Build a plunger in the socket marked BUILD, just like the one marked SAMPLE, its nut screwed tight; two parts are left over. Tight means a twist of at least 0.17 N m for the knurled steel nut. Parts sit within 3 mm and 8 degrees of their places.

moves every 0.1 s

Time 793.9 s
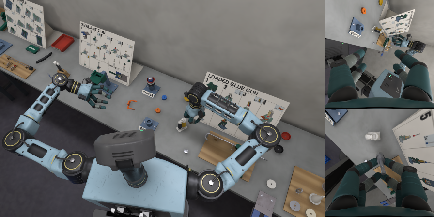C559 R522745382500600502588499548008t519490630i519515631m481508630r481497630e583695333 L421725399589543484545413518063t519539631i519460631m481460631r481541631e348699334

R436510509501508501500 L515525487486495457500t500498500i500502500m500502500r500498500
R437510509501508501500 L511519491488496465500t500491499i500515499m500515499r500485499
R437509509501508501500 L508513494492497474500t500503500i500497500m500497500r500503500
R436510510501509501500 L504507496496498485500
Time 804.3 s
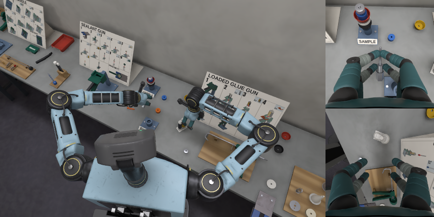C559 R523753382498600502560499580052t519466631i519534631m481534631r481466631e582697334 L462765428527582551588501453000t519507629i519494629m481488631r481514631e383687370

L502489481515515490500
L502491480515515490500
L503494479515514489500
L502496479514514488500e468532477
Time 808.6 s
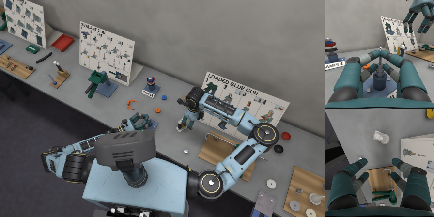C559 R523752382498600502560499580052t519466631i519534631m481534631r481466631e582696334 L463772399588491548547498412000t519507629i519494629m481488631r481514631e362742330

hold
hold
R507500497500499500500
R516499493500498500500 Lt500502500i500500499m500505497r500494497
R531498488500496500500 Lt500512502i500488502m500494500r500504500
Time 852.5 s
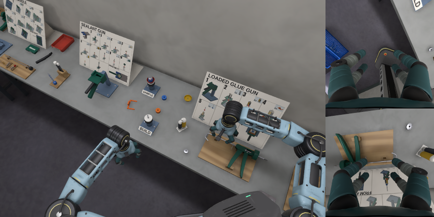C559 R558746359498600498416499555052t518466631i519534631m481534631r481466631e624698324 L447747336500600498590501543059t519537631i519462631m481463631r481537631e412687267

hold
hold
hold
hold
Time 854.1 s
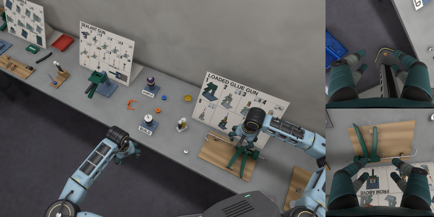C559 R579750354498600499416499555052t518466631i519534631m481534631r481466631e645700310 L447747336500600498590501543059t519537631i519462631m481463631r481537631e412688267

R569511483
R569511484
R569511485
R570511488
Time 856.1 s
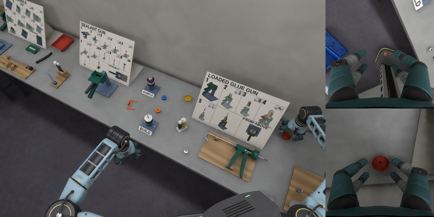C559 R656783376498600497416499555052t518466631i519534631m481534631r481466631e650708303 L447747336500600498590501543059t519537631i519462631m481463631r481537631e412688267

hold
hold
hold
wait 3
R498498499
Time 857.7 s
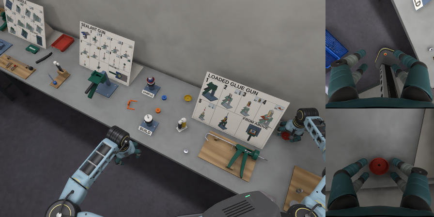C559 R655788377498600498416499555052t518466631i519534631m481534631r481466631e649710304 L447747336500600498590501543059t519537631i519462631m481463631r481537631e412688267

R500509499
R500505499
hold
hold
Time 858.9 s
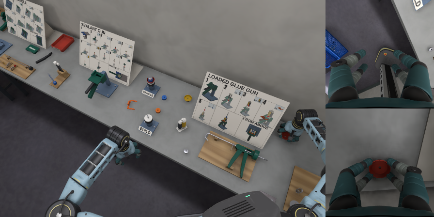C559 R655790377498600498416499555028t519478631i519522630m481523631r481477631e648711304 L447747336500600498590501543059t519537631i519462631m481463631r481537631e412688267

Ri500488496m500486495
hold
hold
R500494499t500507498
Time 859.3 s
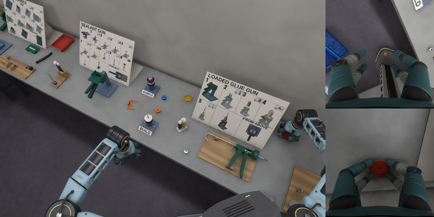C559 R655790377498600498416499555027t519478630i519522630m481522631r481478630e648711304 L447747336500600498590501543059t519537631i519462631m481463631r481537631e412688267

R500488499
R500478499
R499468499
R499454499500502500500
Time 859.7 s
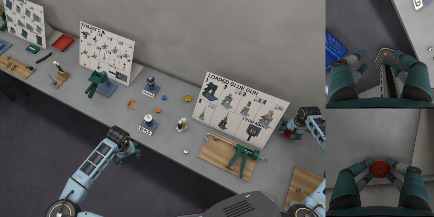C559 R655784377498600498416499555027t519478630i519522630m481522631r481478630e650709303 L447747336500600498590501543059t519537631i519462631m481463631r481537631e412688267

R499443498500504500500
R498437498500508501500
R496436494500511501500e508478493
R488444482500512500500e512482485
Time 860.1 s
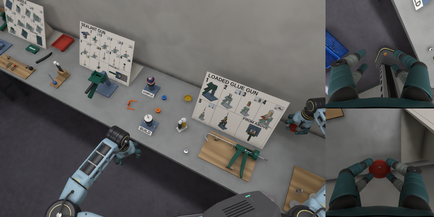C559 R654762376497600499422498562027t519478630i519521630m481522631r481478630e653702300 L447747336500600498590501543059t519537631i519462631m481463631r481537631e412688267

R480455467499513500500e518486474
R473468454499513500500
R469479447499513501500
R466488443499513501500
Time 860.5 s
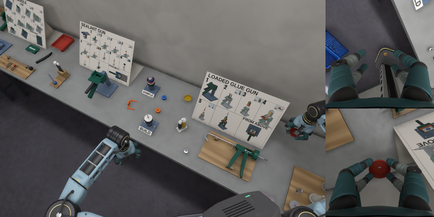C559 R645752362498600500432499573027t519478630i519521630m481522630r481478630e659699288 L447747336500600498590501543059t519537631i519462631m481463631r481537631e412688267

R465494443499513501500
R467497448499513501500
R472499455498512501500
R479500466498510501500
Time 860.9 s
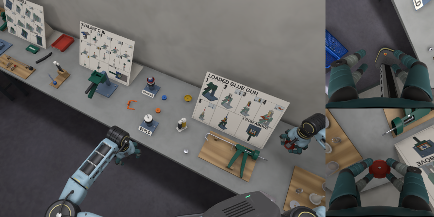C559 R635750348498600501442498581027t519478630i519521630m481522630r481478630e663698276 L447747336500600498590501543059t519537631i519462631m481463631r481537631e412688267

R485501476498507501500
R491501486499504501500
hold
hold
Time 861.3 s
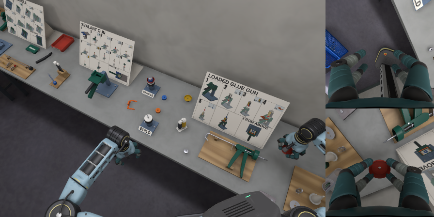C559 R630751342497600500447499585027t519478630i519521630m481522630r481478630e663698273 L447747336500600498590501543059t519537631i519462631m481463631r481537631e412688267

R500499498
hold
hold
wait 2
B501503499
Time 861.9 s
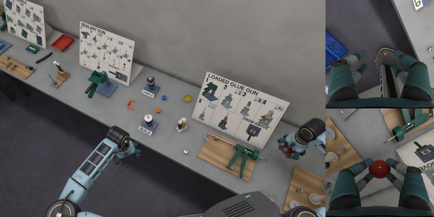C559 R630751342497600499447499585027t519478630i519521630m481522630r481478630e664698273 L447747336500600498590501543059t519537631i519462631m481463631r481537631e412688267

B504509498
B507515497
B509521496
B511527494
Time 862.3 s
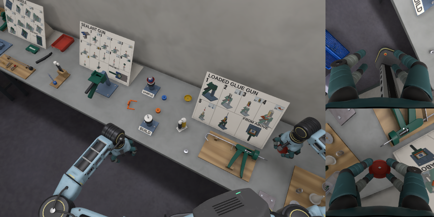C559 R624751343497600499448499585027t519478630i519521630m481522630r481478630e658698274 L440747339500600498591501542059t519537631i519462631m481463631r481537631e406688270

B514532492
B516537491
B518543491
B520547490
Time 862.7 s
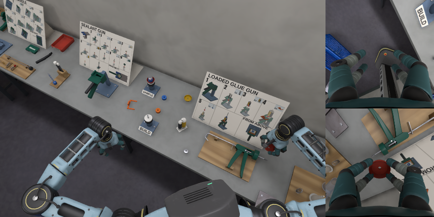C559 R609751346497600500450499587027t519478630i519521630m481522630r481478630e642698276 L426747348500600498592501540059t519537631i519462631m481463631r481537631e391688279

B522551488
B524555487
B525559487
B526561487
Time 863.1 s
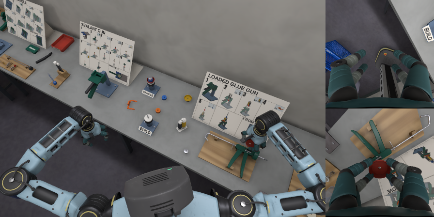C559 R588751352497600500454499589027t519478630i519521630m481522630r481478630e618698280 L404747360500600498593501536059t519537631i519462631m481463631r481537631e368687293

B527563486
B528564485
Rt499506499i501489497m501487496r501512496 B529566485
Ri501489497m501487496r501512496 B529566485
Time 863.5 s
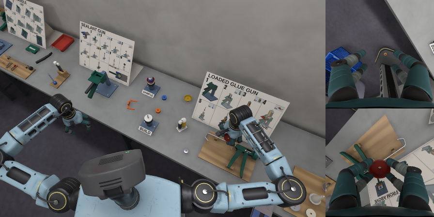C559 R563751359497600500458499591027t519478630i519521630m481522630r481478630e591698286 L380747376500600498595501532059t519537631i519462631m481463631r481537631e341688310

Ri501489497m501487496r501512496 B529566485
Ri501489496m501488496r501512496 B529565485
Ri501489496m501488496r501512496 B528564485
R500500499i501489497m501488496r501512496 B527563486
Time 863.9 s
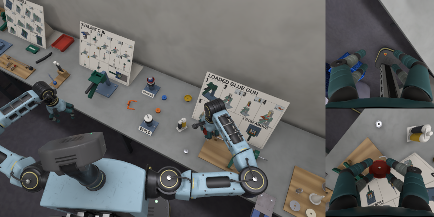C559 R539751368497600500462499593027t519478630i519521630m481522630r481478630e563698294 L357747393500600498596501527059t519537631i519462631m481463631r481537631e315688329

Ri501489497m501488496r501512496 B526561487
Ri501490497m501488496r501512496 B525557487
Ri501489497m501488496r501512496 B523553488
Ri501489497m501488496r501512496 B521550489
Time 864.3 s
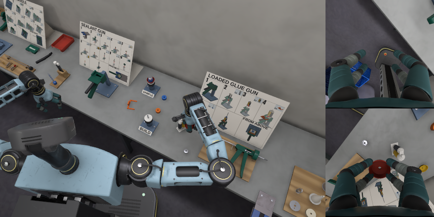C559 R518751377497600500466499594027t519478630i519521630m481522630r481478630e539698302 L337747408500600498597501524059t519537631i519462631m481463631r481537631e292688346

Ri501489497m501488496r501512496 B520546490
Ri501489497m501488496r501512496 B518541490
Ri501489497m501488496r501512496 B515536491
Ri501489497m501488496r501512496 B513531493
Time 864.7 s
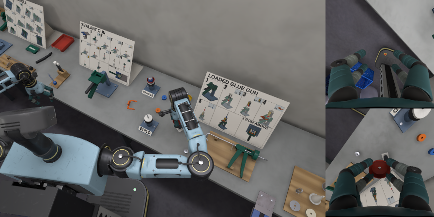C559 R504751383497600500468499595027t519478630i519521630m481522630r481478630e522698307 L324747420500600498598501521059t519537631i519462631m481463631r481537631e276688360

Ri501489497m501488496r501512496 B511525495
Ri501489496m501488496r501512496 B508519496
Ri501489496m501488496r501512496 B505513497
Ri501489496m501488496r501512496 B503506498
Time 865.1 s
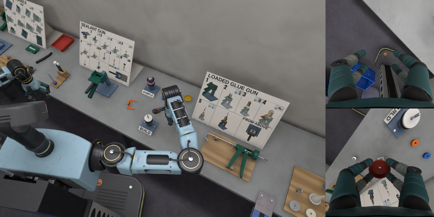C559 R497751386497600500469499595027t519478630i519521630m481522630r481478630e514698311 L318747425500600498598501520059t519537631i519462631m481463631r481537631e269688366

Ri501490497m501488496r501512496
Ri501490497m501488496r501512496
Ri501490497m501488496r501512496
Ri501490497m501488496r501512496
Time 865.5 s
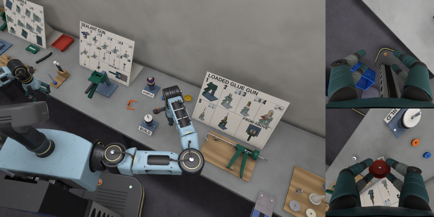C559 R498751385497600500469499595027t519478630i519521630m481522630r481478630e513698311 L319747425499600498598501520059t519537631i519462631m481463631r481537631e268688367

Ri501490497m501488496r501512496
Ri501490497m501488496r501512496
Ri501490497m501488496r501512496
Ri501490497m501488496r501512496
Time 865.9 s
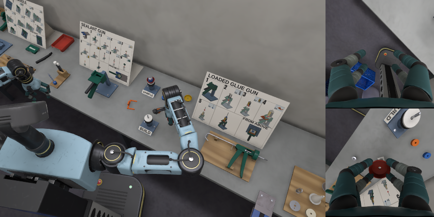C559 R498751385497600500469499595027t519478630i519521630m481522630r481478630e513698311 L319747425499600498598501520059t519537631i519462631m481463631r481537631e269688367

Ri501490497m501488496r501512496
Ri501490497m501488496r501512496
Ri501490497m501488496r501512496
Ri501490497m501488496r501512496
Ri501490497m501488496r501512496
R496499500500503500500i501490497m501488496r501512496
R490499502500509500500i501490497m501488496r501512496
R480499506500518500500i501490497m501488496r501512496
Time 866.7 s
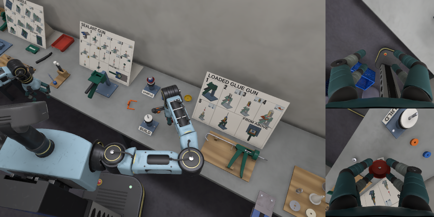C559 R496751386497600500475499597027t519478630i519521630m481521630r481478630e513698312 L319747425499600498598501520059t519537631i519462631m481463631r481537631e269688367

R468499511500527500500i501490497m501488496r501512496
R457499515500533500500i501490497m501488496r501512496
R449500517500535500500i501490497m501488496r501512496
R445501518500532500500i501490497m501488496r501512496
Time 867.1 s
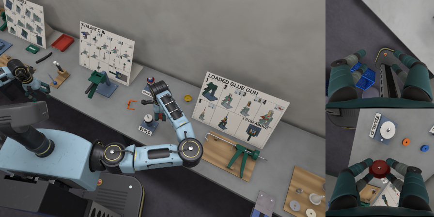C559 R482751392498600501511499599027t519478630i519521630m481521630r481478630e514699321 L319747425499600498598501520059t519537631i519462631m481463631r481537631e269688367

R443504519500525500500i501490497m501488496r501512496
R449509517500516501500i501490497m501488496r501512496
R460516512501508501500i501490497m501488496r501512496
R474520507i501490497m501488496r501512496
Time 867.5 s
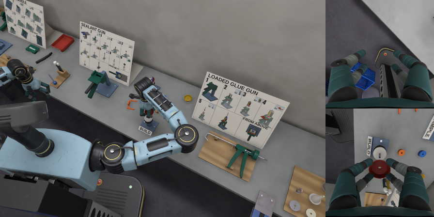C559 R466754398498600501529500596027t519478630i519521630m481521630r481478630e511701336 L319747425499600498598501520059t519537631i519462631m481463631r481537631e268688367

R486519503i501490497m501488496r501512496e496503511
R494514500i501490497m501488496r501512496
Ri501490497m501488496r501512496
Ri501490497m501488496r501512496
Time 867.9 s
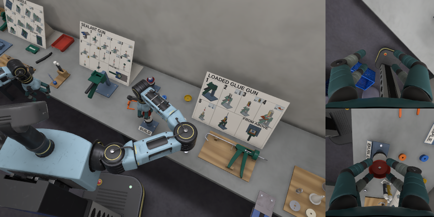C559 R464759399498600502530499596027t519478630i519521630m481521630r481478630e510702338 L319747425499600498598501520059t519537631i519462631m481463631r481537631e268688366

Ri501490497m501488496r501512496
Ri501490497m501488496r501512496
Ri501490497m501488496r501512496
Ri501490497m501488496r501512496
Ri502490497m502488496r501512496
R501500499i502490497m502488496r502512496
Ri502490497m502488496r502512496
Ri502490497m502488496r502512496
Ri502490497m502488496r502512496
Ri502490497m502488496r502512496
Ri502490497m502488496r502512496
Ri502490497m502488496r502512496
R501500499i502490497m502488496r502512496
R501502499i502490497m502488496r502512496
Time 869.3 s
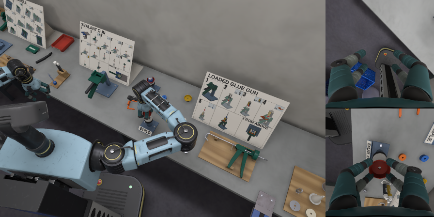C559 R464759399497600502529499596027t519478630i519521630m481521630r481478630e510702338 L319747425499600498598501520059t519537631i519462631m481463631r481537631e268688366

R501503499i502490497m502488496r502512496
R501505498i502490497m502488496r502512496
R501505498i502490497m502488496r502512496
R500506499i502490497m502488496r502512496
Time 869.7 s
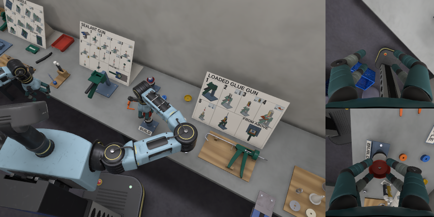C559 R465761399497600502530499596027t519478630i519521630m481521630r481478630e510702338 L319747425499600498598501520059t519537631i519462631m481463631r481537631e268688366

R500506499i502490497m502488496r502512496
R500506499i502490497m502488496r502512496
R500506499t500507498i502490497m502488496r502512496
R500506499i502490497m502488496r502512496
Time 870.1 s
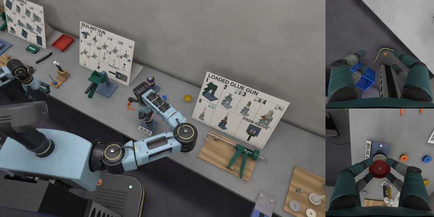C559 R465763399498600502529499596027t519478630i519521630m481521630r481478630e510703338 L319747425499600498598501520059t519537631i519462631m481463631r481537631e268688366

R500506499i502490497m502488496r502512496
R500506499i502490497m502488496r502512496
R500506499i502490497m502488496r502512496
R500507499i502490497m502488496r502512496
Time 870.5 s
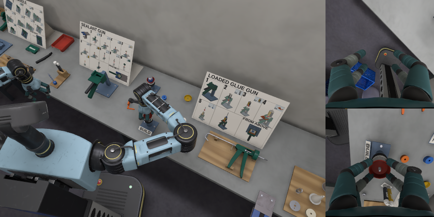C559 R465765399498600502530499596027t519478630i519521630m481521630r481478630e510703338 L319747425499600498598501520059t519537631i519462631m481463631r481537631e268688366

R500507499i502490497m502488496r502512496
R500507499i502490497m502488496r502512496
R500506499i502490497m502488496r502512496
R500506499i502490497m502488496r502512496
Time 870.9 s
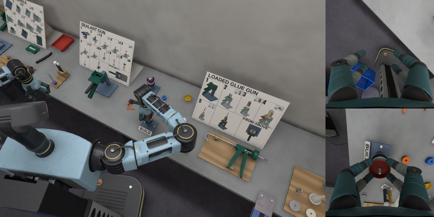C559 R465767399497600502530499596027t519478630i519521630m481521630r481478630e510704338 L319747425499600498598501520059t519537631i519462631m481463631r481537631e268688366

R500506499i502490497m502488496r502512496
Ri502490497m502488496r502512496
Ri502490497m502488496r502512496
Ri502490497m502488496r502512496
Ri502490497m502488496r502512496
Ri502490497m502488496r502512496
Ri502490497m502488496r502512496
Rt500503499i501495498m501494498r501506498
Rt500499500i500499500m500499500r500499500
Rt500498500i500502500m500502500r500498500
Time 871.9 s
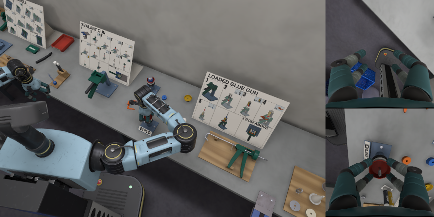C559 R465769399497600502529499596028t519478630i519522630m481522630r481477630e510704338 L319747425500600498598501520059t519537631i519462631m481463631r481537631e268688366

Rt500496500i500504500m500504500r500496500
Rt500493500i500508500m500508500r500493500
Rt500492501i500509501m500509501r500492501
Rt500495501i500506501m500506501r500495501
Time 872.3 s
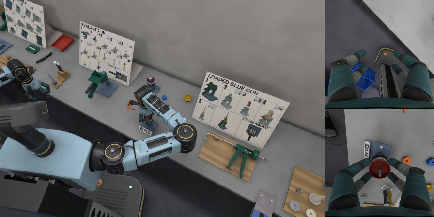C559 R465769399497600502529499596038t519472630i519527630m481527630r481473630e510704338 L319747425499600498598501520059t519537631i519462631m481463631r481537631e268688366

hold
hold
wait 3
R500496499
R500489499
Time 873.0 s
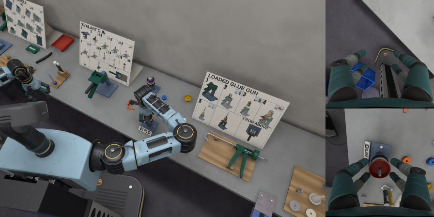C559 R465768399497600502529499596046t519469631i519531631m481531631r481469631e510704338 L319747425499600498598501520059t519537631i519462631m481463631r481537631e268688366

R501478501
R503465505
R508459515499503500500t500503499i500496499m500496499r500504499
R515460529499508500500t500506499i500491499m500490498r500509498
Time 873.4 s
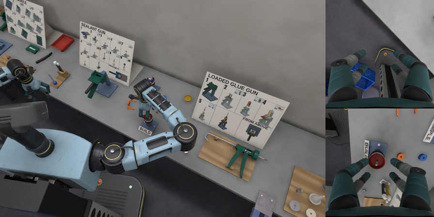C559 R466759401497600502530499595045t519469631i519531631m481531631r481469631e510702339 L319747425499600498598501520059t519537631i519462631m481463631r481537631e268688366

R521469541500515500500t500502500i500497500m500496500r500503500
R525481550500522500500i500501501m500501501r500499501e487493528
R527496553500527499500m500504501
R527512552500530499500
